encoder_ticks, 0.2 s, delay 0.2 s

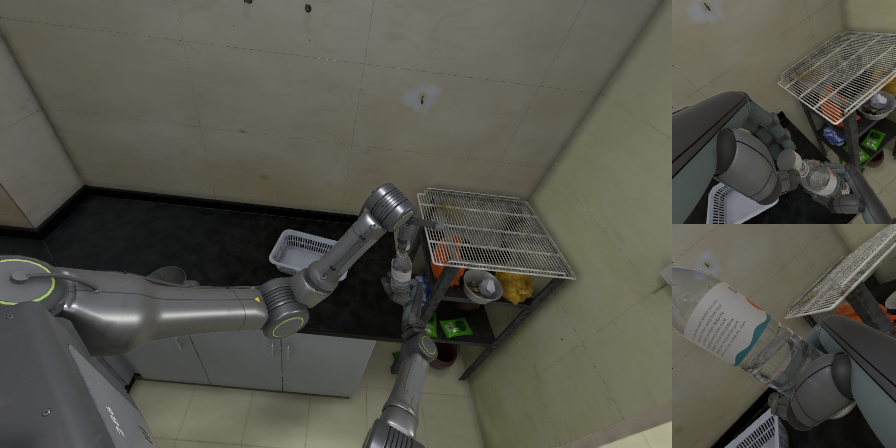R joints 46 -5 30 115 -33 -41, 826 95 241, 14 98 -15, 98 -12 13, 8, tips 18 36 147, 25 63 148, 5 62 147, -14 59 145, -33 106 130. L joints 55 -7 90 -19 -104 38, 782 74 457, 14 -14 -98, -90 -43 -7, 21, tips 18 -36 147, 28 -75 149, 7 -74 149, -12 -51 67, -26 -50 60. Torso joints 887. Camera 199 -145 1038, 58 45 -68, 68 -72 10
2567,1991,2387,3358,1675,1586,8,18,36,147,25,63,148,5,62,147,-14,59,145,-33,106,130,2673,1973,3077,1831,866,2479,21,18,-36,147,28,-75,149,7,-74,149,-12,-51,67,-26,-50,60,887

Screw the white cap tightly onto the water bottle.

2567,1991,2389,3351,1677,1591,0,20,46,145,24,57,147,5,61,147,-14,59,145,-33,106,130,2672,1973,3078,1831,867,2480,6,21,-67,136,25,-57,143,7,-61,142,-12,-51,66,-26,-50,60,887
